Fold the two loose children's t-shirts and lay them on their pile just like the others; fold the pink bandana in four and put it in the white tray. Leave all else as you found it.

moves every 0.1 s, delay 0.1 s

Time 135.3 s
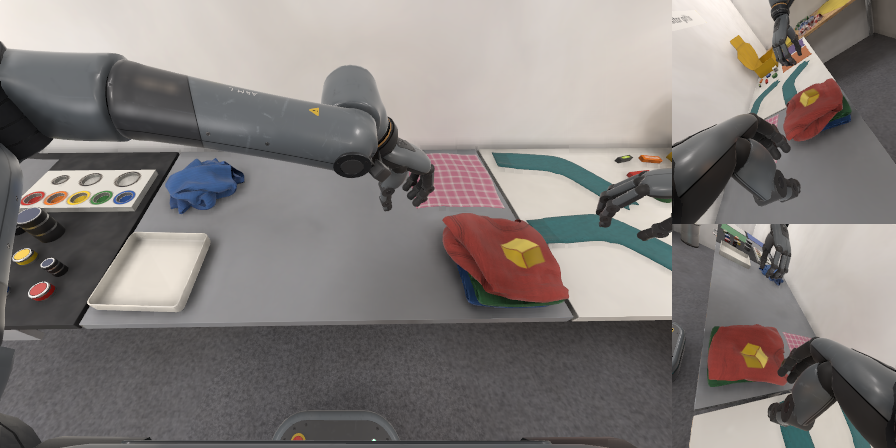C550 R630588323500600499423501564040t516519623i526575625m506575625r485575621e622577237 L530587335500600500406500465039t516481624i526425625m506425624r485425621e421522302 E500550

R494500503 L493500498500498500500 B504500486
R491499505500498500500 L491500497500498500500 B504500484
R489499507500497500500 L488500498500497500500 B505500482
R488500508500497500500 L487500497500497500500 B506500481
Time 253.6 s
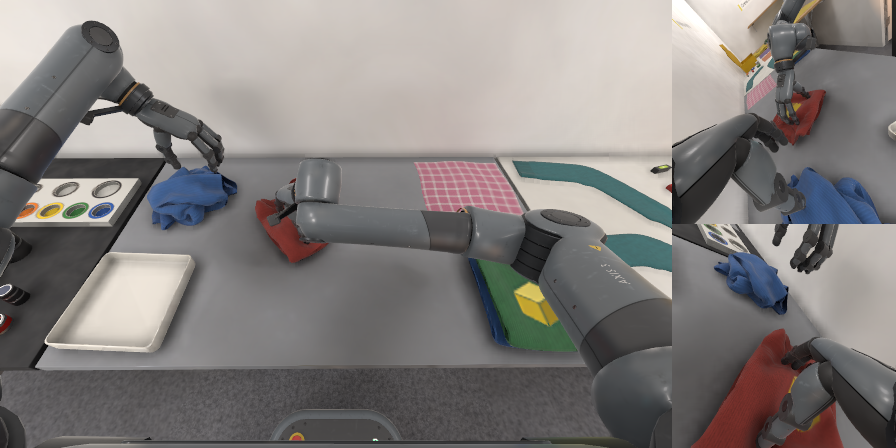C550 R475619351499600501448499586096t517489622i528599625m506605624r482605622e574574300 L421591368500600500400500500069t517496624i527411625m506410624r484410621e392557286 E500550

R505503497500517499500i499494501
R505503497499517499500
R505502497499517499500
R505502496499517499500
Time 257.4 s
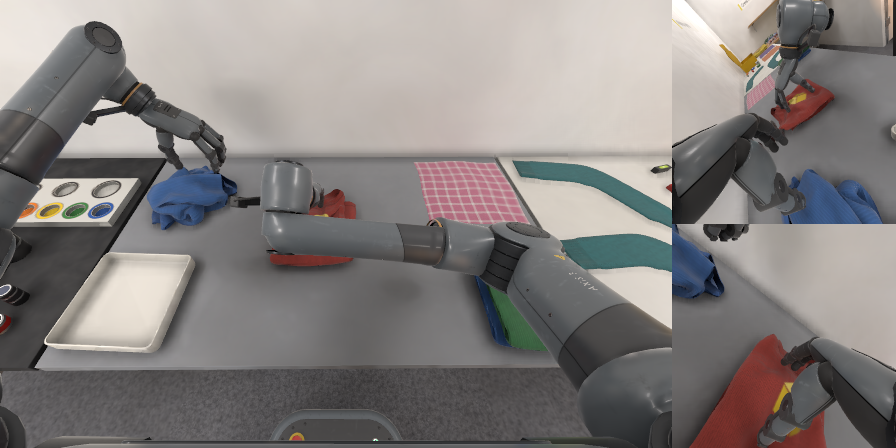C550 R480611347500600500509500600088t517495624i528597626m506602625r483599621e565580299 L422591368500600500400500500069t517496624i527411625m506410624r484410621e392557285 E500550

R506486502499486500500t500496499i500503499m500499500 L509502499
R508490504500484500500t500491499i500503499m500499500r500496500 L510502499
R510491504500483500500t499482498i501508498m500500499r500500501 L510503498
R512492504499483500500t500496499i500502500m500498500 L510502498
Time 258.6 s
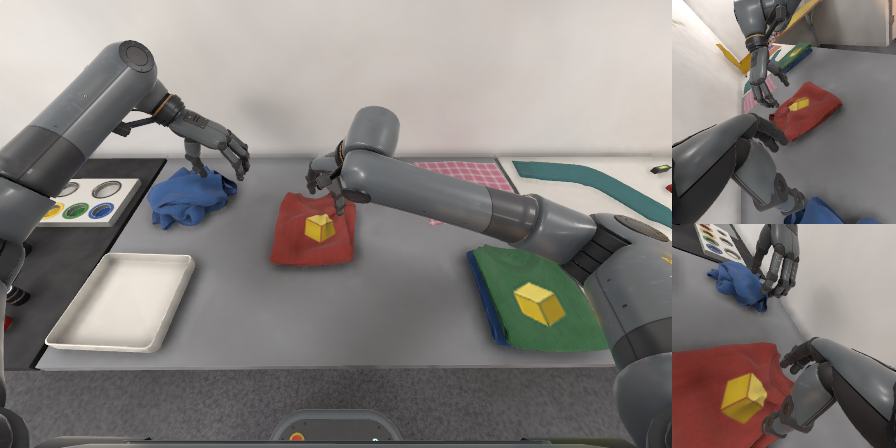C550 R496600353500600499439501579075t517502624i528593625m506594625r483595621e589570295 L436595365500600500400500500069t517496624i527411625m506410624r484410621e392561284 E500550

R512499505500483500500i500501500r500498500 L512503497e501502501
R511499505499483499500t500502500i500498500m500498500r500499500 L514504497500500501500
R510500505499483499500t500501500i500499500m500499500r500499500 L514505497
R511501505499482499500i500498500r500499500 L514505497500500501500
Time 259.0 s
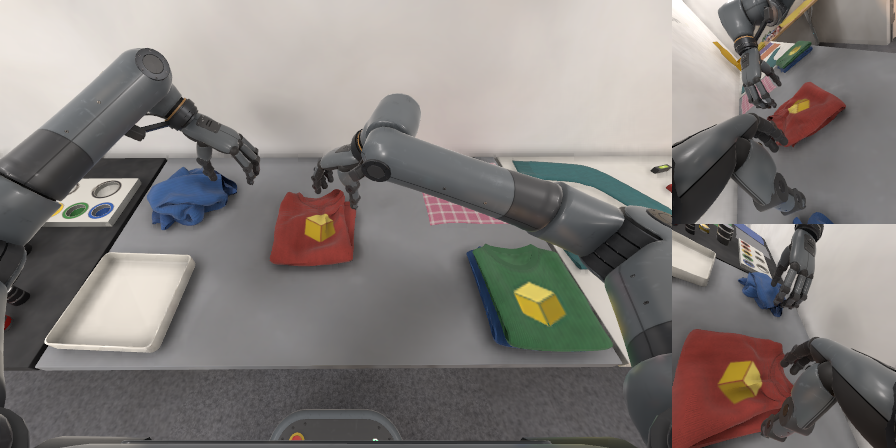C550 R501600356501600499421502561075t517502624i528593625m506593625r483593621e593566294 L441596364498600500400498500069t517496624i527411625m506410624r484410621e392561284 E500550

R510501504499482498500i500501500 L514505497500500502500
R510501505499483498500i500499500m500499500r500499500 L516505497
R509501505499483499500i500499500m500499500r500498500 L516506497500500501500
R509502504499482499500t500505500i500497500 L516506497500500501500
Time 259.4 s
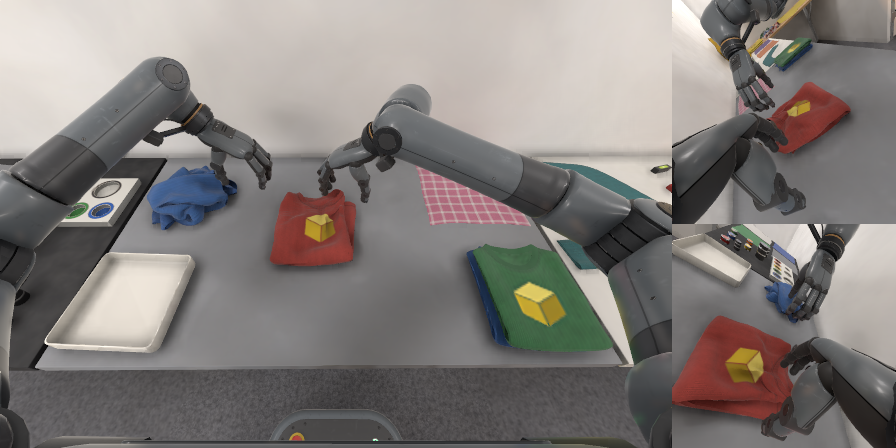C550 R505600358504600498408504538074t517502624i528593625m506592625r483592621e594564294 L448599363496600500400496500069t517496624i527411625m506410624r484410621e393563285 E500550

R509502504499482499500t500501500m500498500 L516506497500500502500
R509503505500483499500t500505500i500497500 L517506497
R508503505500484498500t500499500i500499500r500499500 L517506497500500501500
R506503503499487498500 L513505498
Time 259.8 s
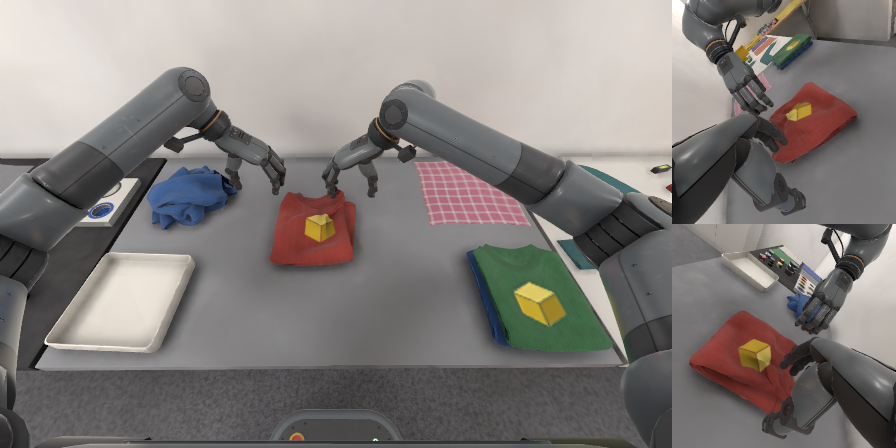C550 R509602360506600499401506512068t517505624i527590625m506590625r483591621e591563296 L455602362494600500400494500069t517496624i527411625m506410624r484410621e395564286 E500550

R504502502499490499500 L509504498500500501500
R502501501
L502500499
hold
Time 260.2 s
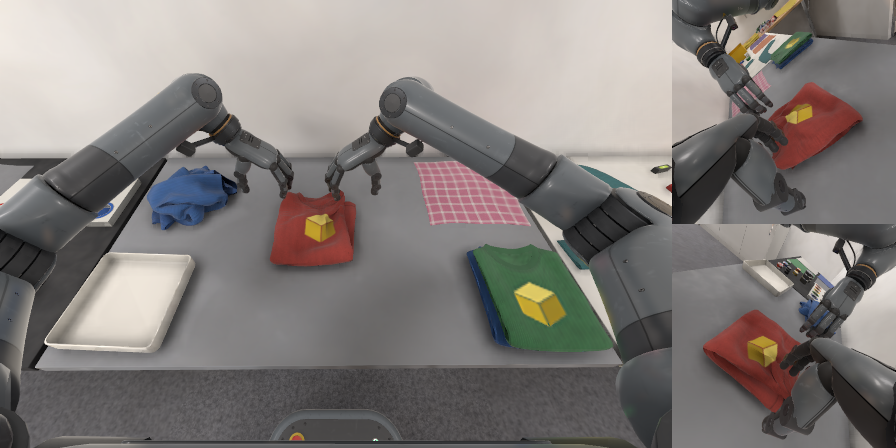C550 R511602361507600499400507500070t517504624i527590625m506590625r484590621e588563298 L458603361493600500400493500069t517496624i527411625m506410624r484410621e397565287 E500550

hold
R499501500500500502500r500499500 L504500501500500498500t500498500i500501500r500501500
R497501501500500503500t500506500i500497500m500498500r500496500 L509501501500500496500t500497500i500503500m500503500r500503500
R496502502501500505500t500502500i500498500r500498500 L514503501500500495500t500495500m500502500r500504500
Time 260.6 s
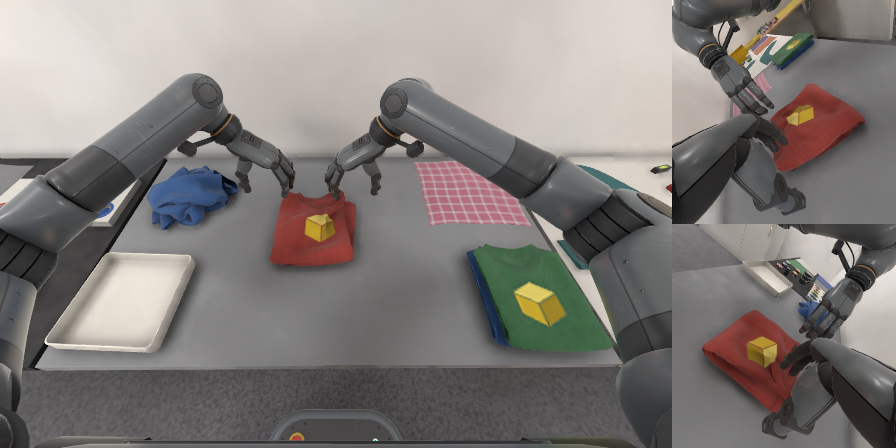C550 R511603361505600499400505500070t517504624i527589625m506590625r484590621e589563298 L460603361495600500400495500068t517496624i527411625m506410624r484410621e397566287 E500550

R495504503501500507500t500504500i500498500r500495500 L516505501501500493500t501486500i499508500m500505500r501506500
R495507502500500508500t501515500i499491500m500494500 L514507501501500492500t500496500i500505500m500504500r500504500
R496509501500500507500t500504500i500495500m500495500r500495500 L511509501500500493500t500495500i500504500m500503500r500505500
R498512501501500506500t500502500i500496500m500495500 L506512500500500494500t501485498i499510499m500507499
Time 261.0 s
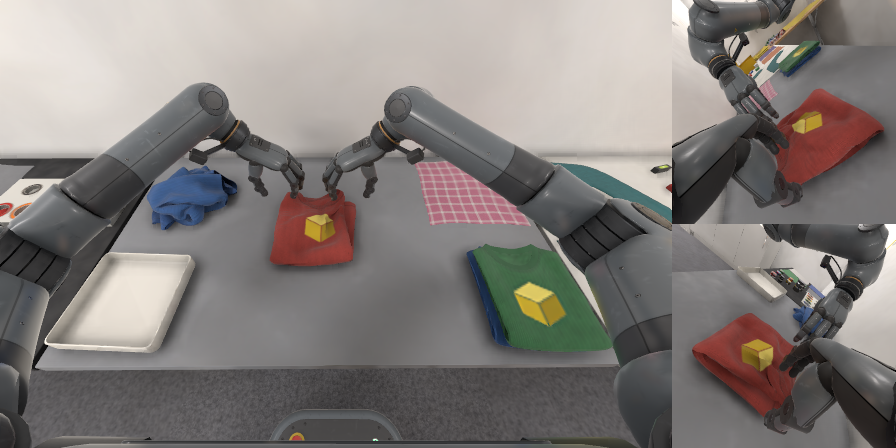C550 R508605362495600500400495500055t517513624i527583625m506586625r484585621e589566297 L466606362505600500400505500054t517487624i527418625m506415624r484416621e398569287 E500550

R499514500501500505500t500503500i500497500r500497500 L503515500500500495500t500499500i500502500m500504500r500503500
R500515499500500503500t500510499i500494500m500497500 L500516500t500496500i500504500e499505496
R500514500t500501500i500499500m500499500 L500515500t499508501i500497501
R500509500t500496500m500499500 L500508500i500498500
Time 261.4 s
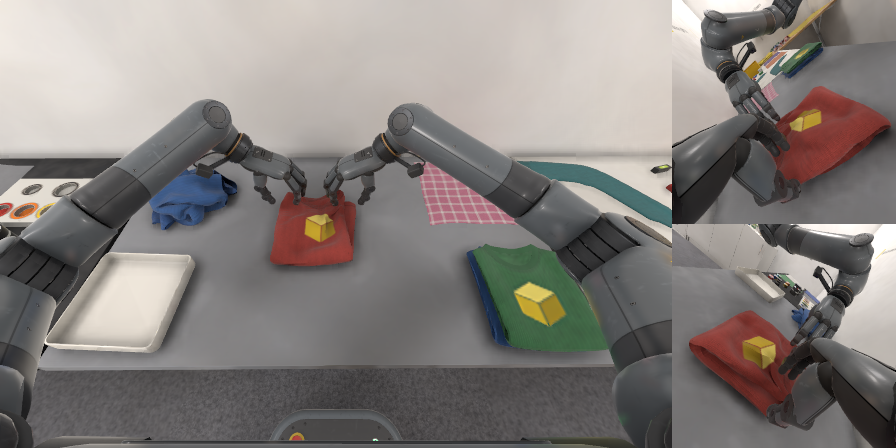C550 R508611362490599500401490500045t517519624i526578625m506582625r484582621e589570295 L467612362510599500401510500044t517482623i526423624m506419624r484419621e399573286 E500550

Rt500493500i500503500 L500503500
hold
hold
R500500500 L500501499
R501505500 L500505499
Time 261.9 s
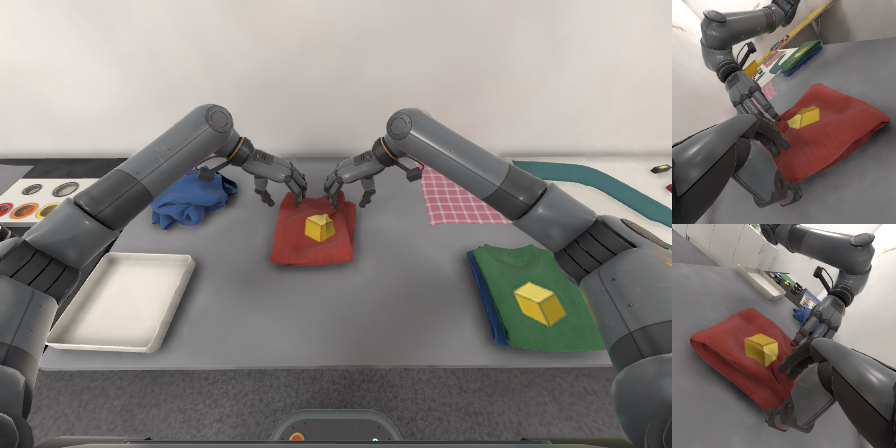C550 R508612362490599500401490500052t517513624i527581625m506582625r484581621e589571294 L467614362510599500401510500050t517486624i527420624m506419624r484419621e399573286 E500550

R501511499 L499510499
R501513498 L500513499
R501513499 L500514499
R501513499 L500513499
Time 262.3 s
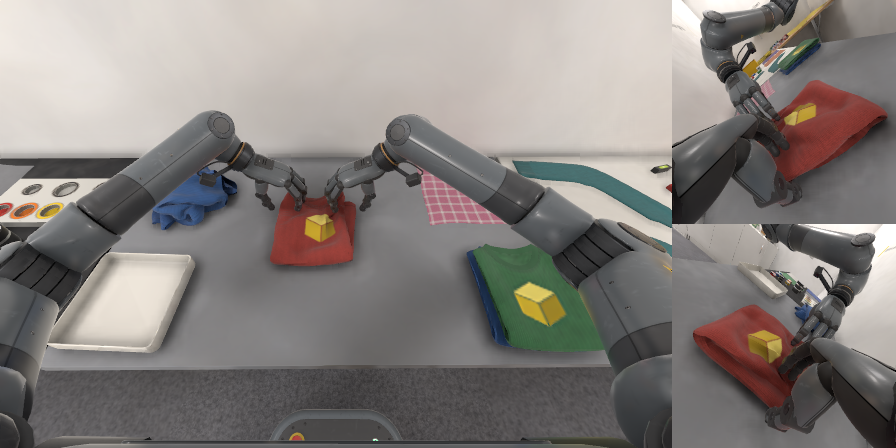C550 R508616362490599500401490500052t517512623i527581625m506582625r484581621e589573294 L467617361510599500401510500050t517486624i527420624m506419624r484419621e399575285 E500550

R501512498 L500512499
R500509499 L500509499
R501507499 L499508499
R501506500m500499500 L499507500
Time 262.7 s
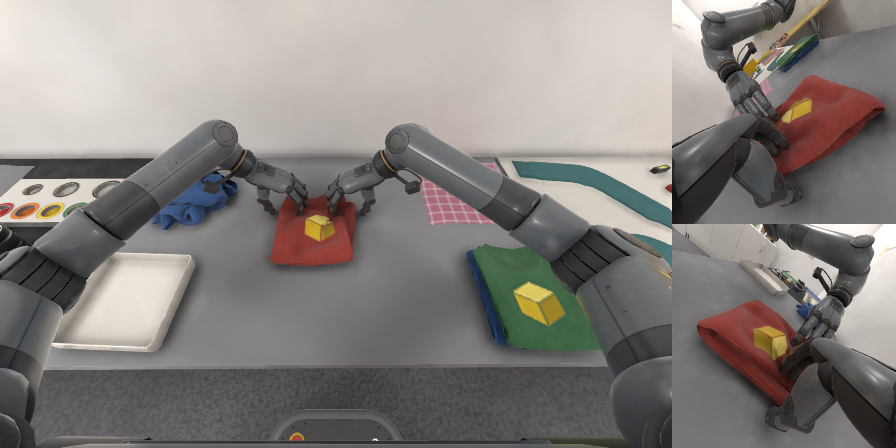C550 R508619362489599501401489500052t517512623i527581625m506582625r484581621e589575294 L467621362511599501401511500050t516486624i527420624m506420624r484419621e400576286 E500550

L499506500i500500501m500501501
Lt501500500
R500505499t500503500i500497500m500497500r500497500 Lt501498499i500503500m500503500r500503500
R499505499t500505500m500499500r501494500 L501505500t501495500i500502500m500501500r501506500
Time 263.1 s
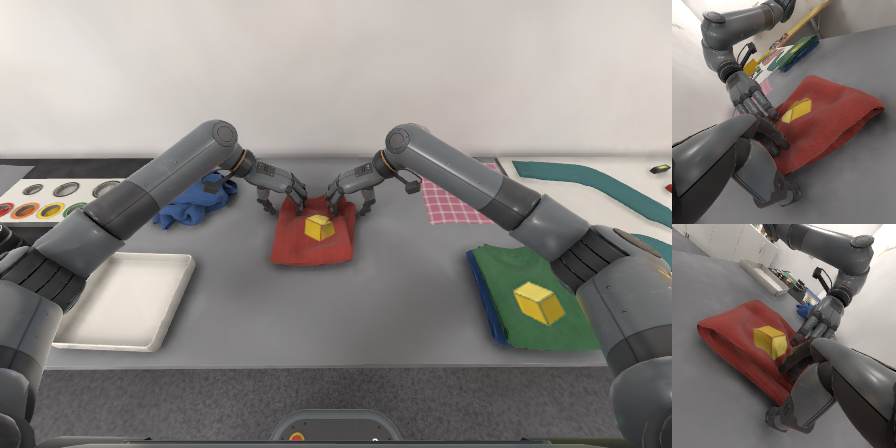C550 R508619362489599501401489500052t517513623i527581625m506582624r484581621e589575293 L467621362511599501401511500049t516486624i527420625m506420625r484419621e400576286 E500550

R499505500t501514499i499493500m500496500 L502505500t501487498i500507499m500503499
R498505500t502524496i499487498m500493499r500496500 L502505500t502477496i499513499m500506499r500504500
R498505500t502526494i499484498m500491499r500497500 L502505500t502475494i499515498m500508499r500504500
R498505500t503529489i498478495m500488497r500495500 L501505500t499505501i500499500m500501500r500502500
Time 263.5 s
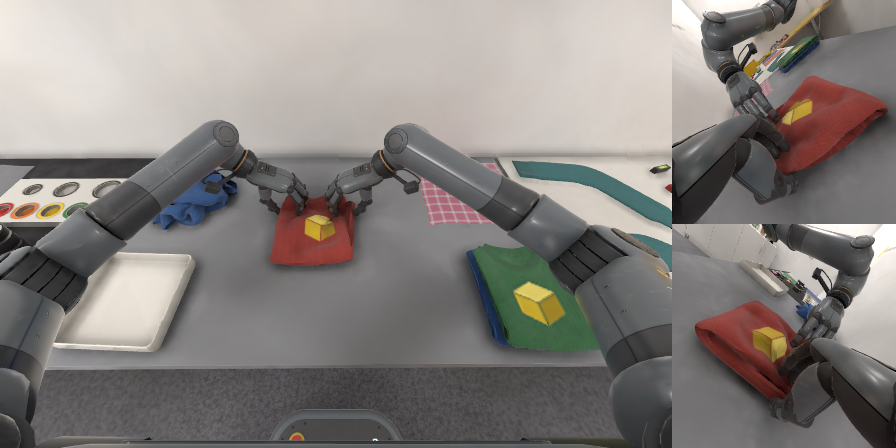C550 R507619362489599501401489500029t518530622i526575624m506576624r485575621e588575294 L468621362511599501401511500028t518470621i526426624m506425624r485425621e400577286 E500550

Rt502521492i498481496m500488498r501493500 L501505500t499510504m500504501r500505500
R499505501t501512496i499484496m500490499r501492500 L501505500t499512504
R499504501t500507498i499487496m500492499r501493500 L502505500t500501501r500505500
R499505500t500506498i499488497m500494499r501493500 L503505500m500505500r500504500
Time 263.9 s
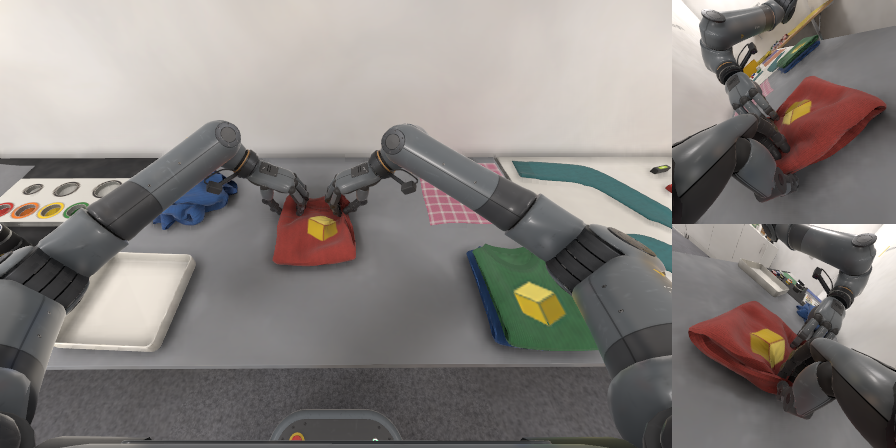C550 R506619362489599501401489500000t519548616i525563623m506565622r486568621e588575294 L469621361511599501401511500032t517475624i526426624m506428625r485430621e401577286 E500550

R499505501t500508498i499487497m500494499 L503505501t500495500m500505500r500505500
R498505501m500494499r500495500 L502505501m500505500r500504500
R498505501t501511495i499485495m500493498r500496500 L502505501t500496500m500505500r500505500
R498505500t502515493i499483494m500492498r500496500 L503505501t500496500m500505500r500504500
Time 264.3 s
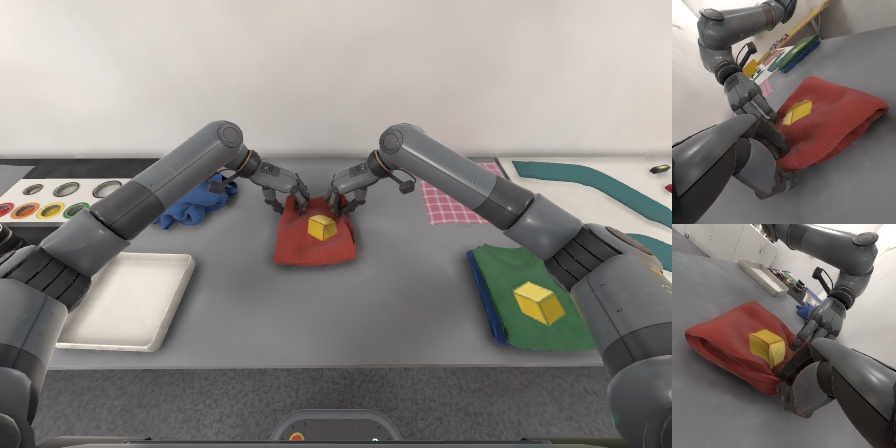C550 R505619362489599501401489500000t519547618i525562624m506562623r486562621e587575294 L470621362511599501401511500025t517471624i526426624m506432625r486435621e401577286 E500550

R497505500m500492498r500496500 Lt500496500m500505500r500506500
Rt502517492i499482493m500492497 L502505500t500496500m500505500
R497505501i498481493m500491497 L503505500t500495500m500505500r501506500
R497505501t502518491r500498499 L503505501t500495500m500506500r501506500
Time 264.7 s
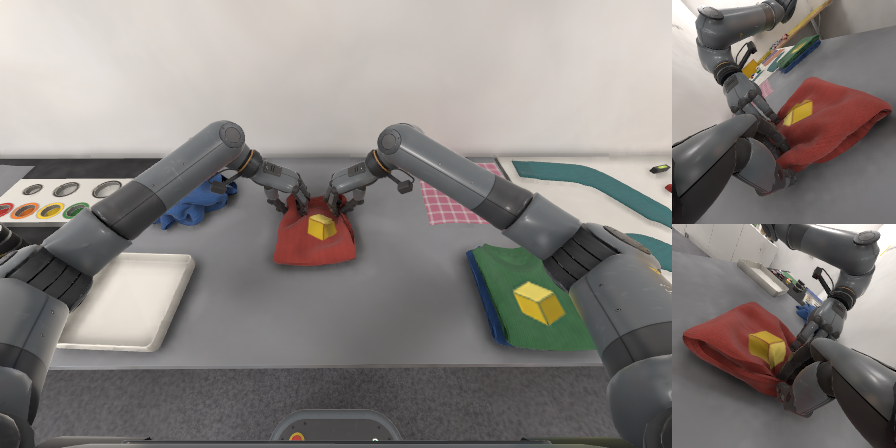C550 R504619362489599501401489500000t519547618i525562624m506561624r486559622e587575295 L471621361511599501401511500020t517468624i526427624m506436625r486441621e401577286 E500550

R497505500 L502505501t500494500m500500499r501506500
Rt502519490i498480492m500490496r500497500 L501505500t500494499m500499500r501506499
Lt500493499r501506499
Rt502520490 Lt500493499r500506499
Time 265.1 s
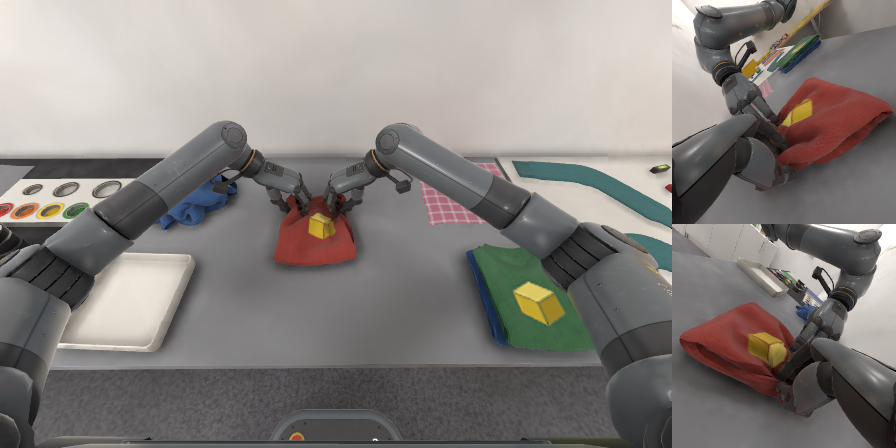C550 R503619362489599501401489500000t519547618i525561625m506560624r487557621e586575295 L472621361511599501401511500015t517463624i526427624m506437624r487448621e402577287 E500550

Ri498479492
Lt500494500
Rm500490496 Lt500494500
Rt503521489i498479491r500498499 Lt501490496i500503500m500503499r499487500
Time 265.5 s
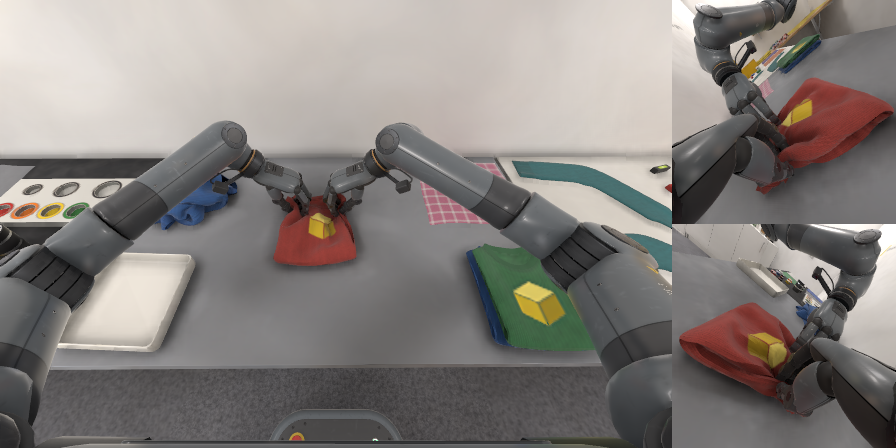C550 R503619362489599501401489500000t519547619i525561625m506560624r487556622e586575295 L472621361511599501401511500011t517459625i526426624m506436625r487452621e402577287 E500550

Rm500489496 Lt503477490i499511499m500508498r499486500
Lt505466481i498518496m500512496
Ri498478491 Lt505469482i499518496
Rt503522489m500489495 L499505501m500513495
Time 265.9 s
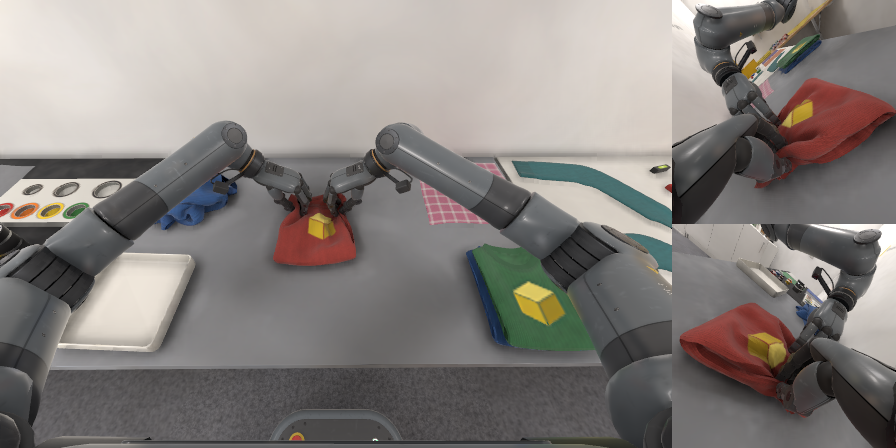C550 R503619362489599501401489500000t519547619i525561625m506559625r487555621e586575295 L472620361511599501401511500002t517452622i526431624m506436625r486439621e402577287 E500550

Rr500499500
Rr500498500
Rt503522488i498477490
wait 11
R500504500 L498502501
R501500500499499499500 L497499501
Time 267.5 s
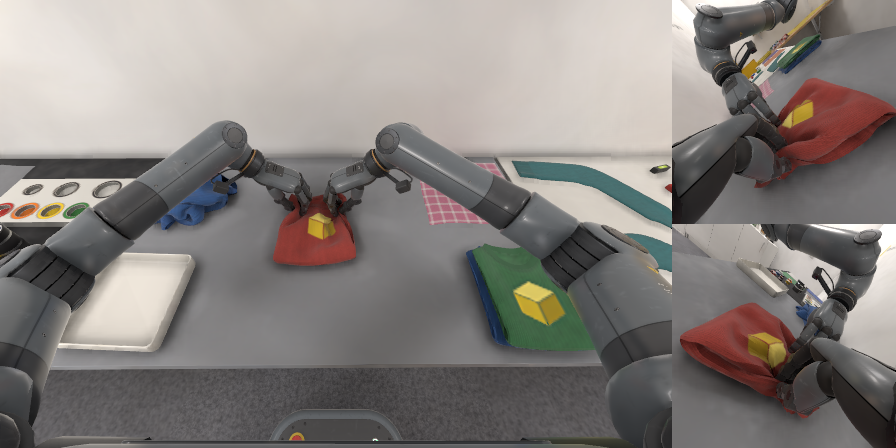C550 R503619362489599501401489500000t519547619i525561625m506559625r487553621e586575295 L472620361511599501401511500001t517451622i525432624m506436625r486438621e402577287 E500550

R501496500 L497494500
R501491499501500499500 L498489499501499500500
R501485497504501500500m500489495 L499484498505499500500
R501481495507501500500t503522488 L500480496508499501500m500514495r500501500
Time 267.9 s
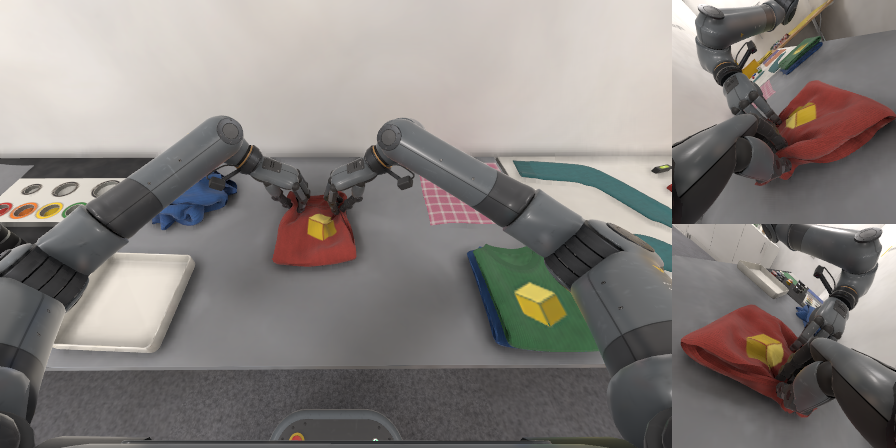C550 R504617361490600501400490500000t519547619i525561625m506558625r487553621e587574294 L472618361511599501401511500001t517451622i525433624m506435625r486438621e401576285 E500550

R501480494508501500500 L500479494508499501500
R500480494508501500500 L500481493508499500500
R499483494507500500500m500490495 L500483493507500500500
R500486495506500500500 L500487494506500500500
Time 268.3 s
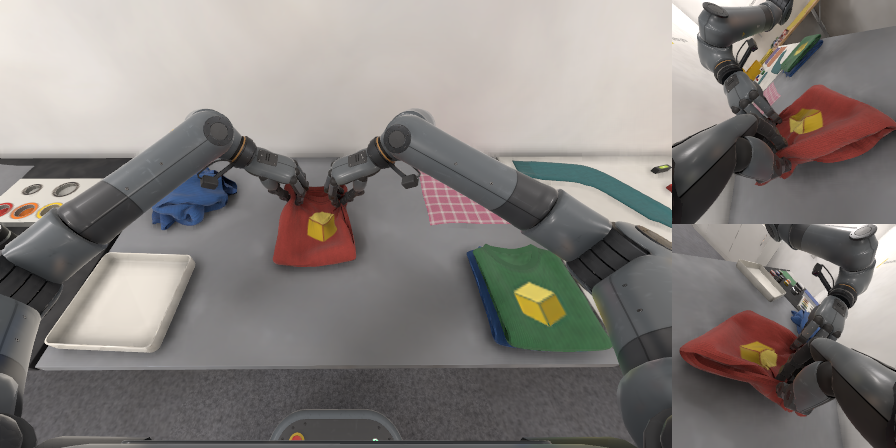C550 R504607359490599514400490500000t519548619i525561625m506557624r487553621e592572292 L471608359510598514401510499001t516451622i525433624m506435625r486439621e395574282 E500550

R501490496505500500500 L500490495504499500500
R500493496503500500500 L501493496503500500500
L500496498
R500499500
